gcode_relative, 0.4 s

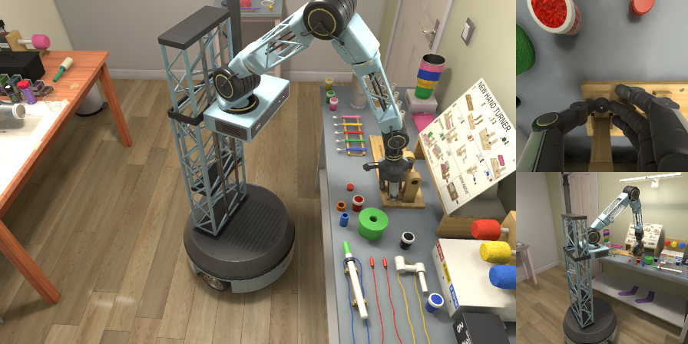R 702 13 50, 16 6 -99, -35 94 0, 21, tips 0 -23 174, 30 31 178, 0 21 176, -30 31 178. Base. Camera 744 -1063 1132, -35 62 -70, 88 47 -3

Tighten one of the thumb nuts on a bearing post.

G91 G1 X5.8 Y-8.5 Z0.2 A0.0 B0.0 C0.0 S6.8
M100 (thumb) 0.0 -21.3 11.3
M100 (middle) 0.0 9.4 2.9
